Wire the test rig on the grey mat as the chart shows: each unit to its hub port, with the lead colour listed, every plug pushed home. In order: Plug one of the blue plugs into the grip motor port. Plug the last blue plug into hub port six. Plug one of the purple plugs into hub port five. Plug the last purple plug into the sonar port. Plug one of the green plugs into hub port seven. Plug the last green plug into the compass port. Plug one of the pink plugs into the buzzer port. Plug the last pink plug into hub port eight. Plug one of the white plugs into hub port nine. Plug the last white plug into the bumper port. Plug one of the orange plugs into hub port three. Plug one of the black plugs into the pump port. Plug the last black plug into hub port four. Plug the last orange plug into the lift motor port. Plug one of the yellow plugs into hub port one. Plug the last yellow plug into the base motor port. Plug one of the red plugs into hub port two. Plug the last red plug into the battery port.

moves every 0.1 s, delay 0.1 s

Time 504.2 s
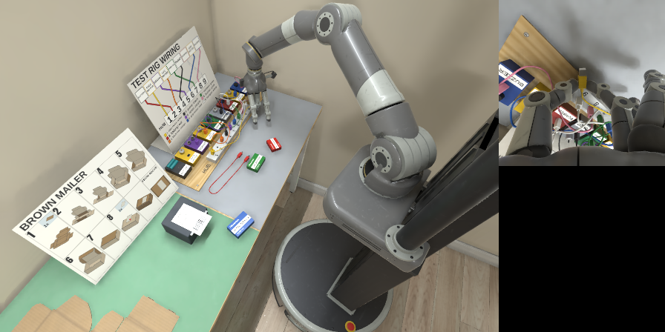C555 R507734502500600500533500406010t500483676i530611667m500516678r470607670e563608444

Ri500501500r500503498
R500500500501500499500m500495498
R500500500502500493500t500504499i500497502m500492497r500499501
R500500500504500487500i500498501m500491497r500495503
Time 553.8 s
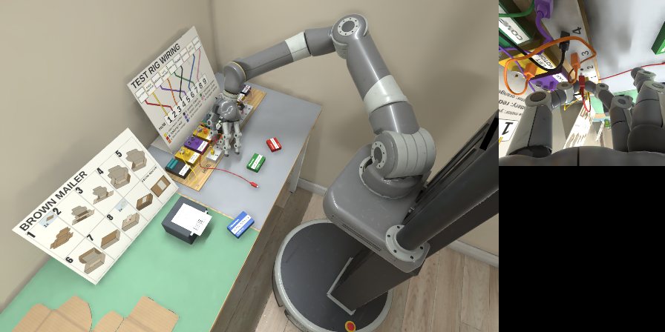C555 R470728441468586459568491427005t500485675i530595676m500513678r470595676e579624455

R501509500
hold
R500502500
R500502500
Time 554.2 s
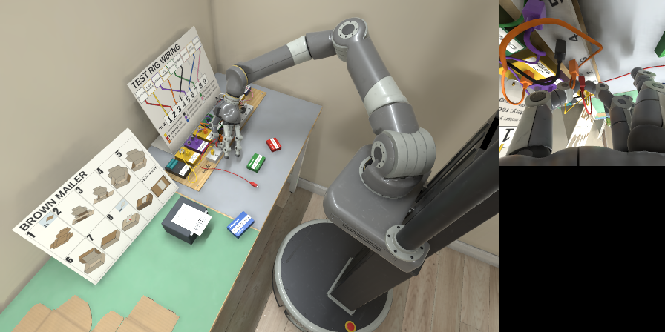C555 R470729441467585459567491426005t500485675i530595676m500513678r470595676e580626455

hold
hold
R500504500
R500507500
R501508500
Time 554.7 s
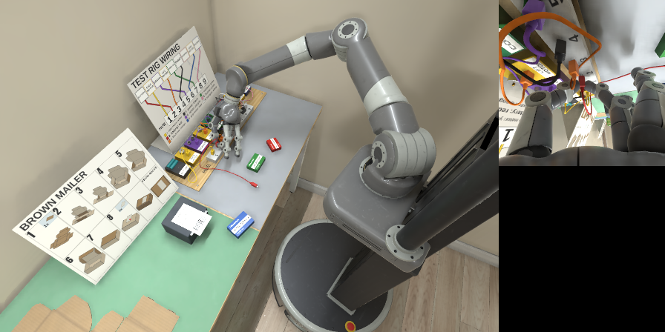C555 R470730441467585459567491426005t500485675i530595676m500513678r470595676e579627455

R501509500
R500508500
hold
hold
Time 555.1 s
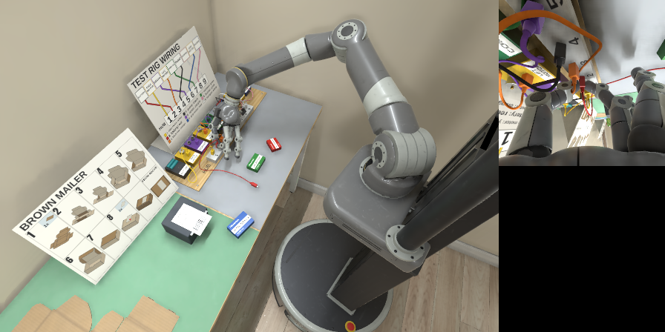C555 R470731441467585459567491426005t500485675i530595676m500513678r470595676e579627455

hold
hold
hold
hold
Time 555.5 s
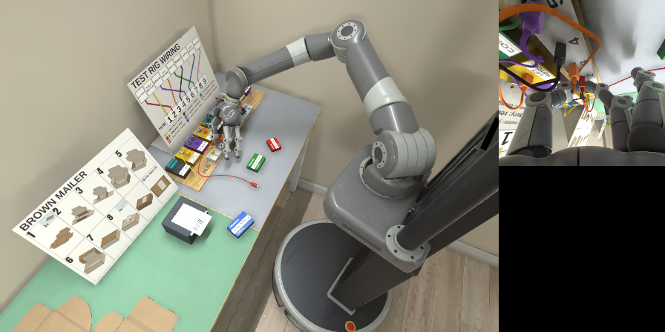C555 R470731441467585459567491426005t500485675i530595676m500513678r470595676e579627455

hold
R501502500
R501500500m500466482
R501500500t500515493i500508496m500475487r500507496
Rt500503498i500519490m500492496r500520488
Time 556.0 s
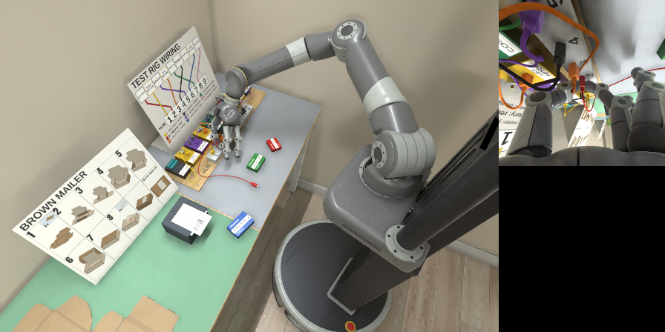C555 R470731441467585459567491426005t500485675i530595676m500513678r470595676e579627455

Rt500495501i500522486m500505500r500521487
Rt500494501i500520486m500507501r500519487
Rt500494501i500511491m500507501r500513490
Ri500510492m500504500
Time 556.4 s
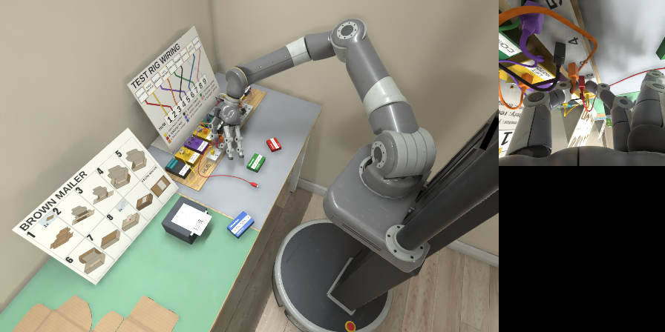C555 R470731441467585459567491426015t500480676i530617663m500518678r470619662e579627455

Rt500499500i500505496m500501500
Rm500499500
hold
Ri500501499
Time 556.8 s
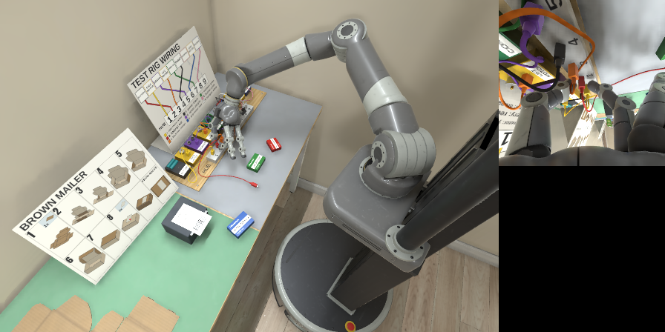C555 R470731441467585459567491426019t500478676i530624657m500520678r470624657e579627455

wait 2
R502489502
R504478503501500499500t500496500m500504500
R506468500505501496500t500494500m500506500
R508462496509502492500m500506500
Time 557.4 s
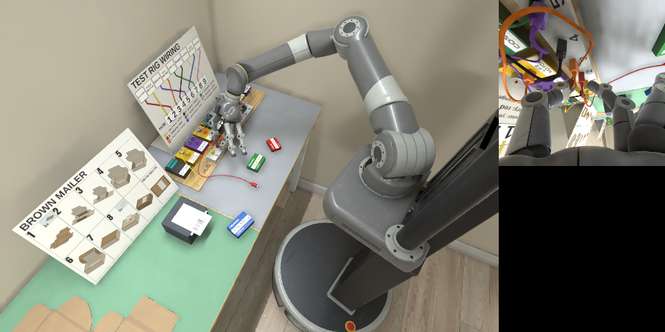C555 R471725442468586461567491426022t500476676i530625657m500521678r470624657e581619453

R510458491513504488500e494448479
R513459486514507486500e494450476
R518474478511515488500e495451473
R523491470508522491500e496454471
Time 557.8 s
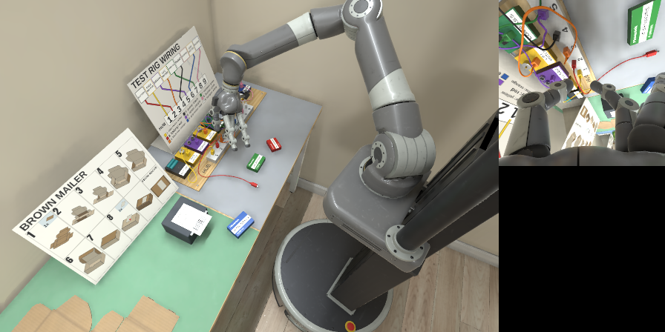C555 R477708438480596480558495419031t500472676i530625657m500526678r470624657e579596443

R526502465505526492500e492455465
R527506462503529493500e483453455
R528508461502531493500e477454446
R530508460502533492500e476463447
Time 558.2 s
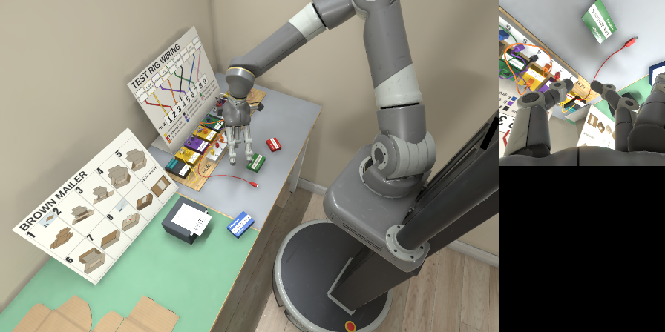C555 R489709422486599495519497402031t500472676i530625657m500526678r470624657e573575423

R530510459501533492500e480475457
R530513460500532493500e482485467
R526517465499529493500
R518526476499520495500
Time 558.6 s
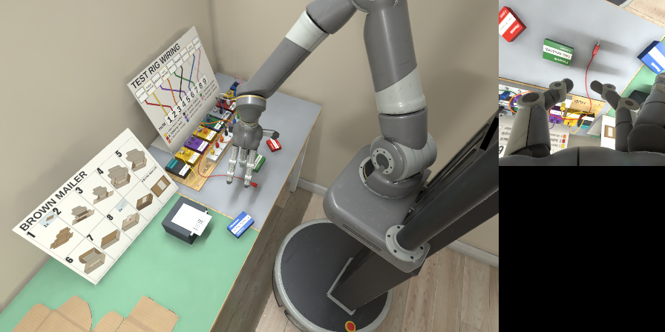C555 R502714405496600501469499405031t500472676i530625657m500526678r470624657e564567407

R510534487499511497500
R504532495499505498500
R502524498
R501512499
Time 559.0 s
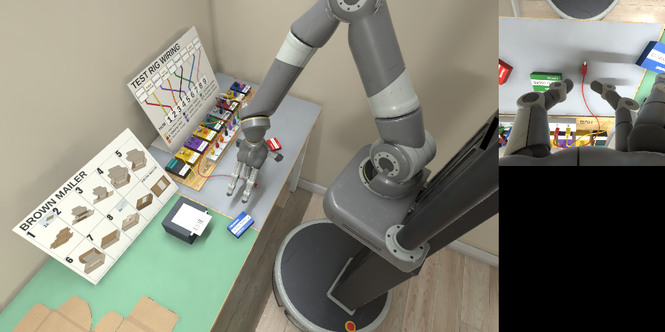C555 R506728400501600500454500411031t500472676i530625657m500526678r470624657e554573409

hold
hold
hold
R499509499500495501500t500505500m500495500
